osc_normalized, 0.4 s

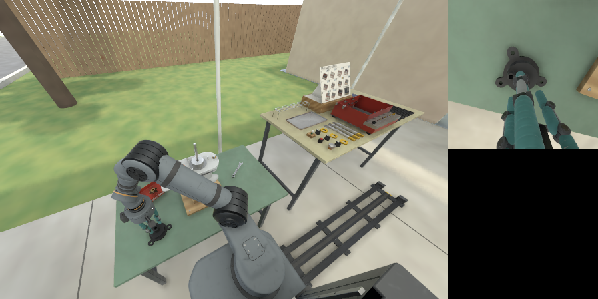R 441 310 93, 1 1 -100, 90 -43 0, 44. Base. Camera 15 131 864, 66 -34 -67, -45 -89 0

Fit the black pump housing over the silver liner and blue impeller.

[0.002, -0.003, -0.158, 0.000, 0.000, 0.000, 0.32, 0.000, 0.000, 0.000]
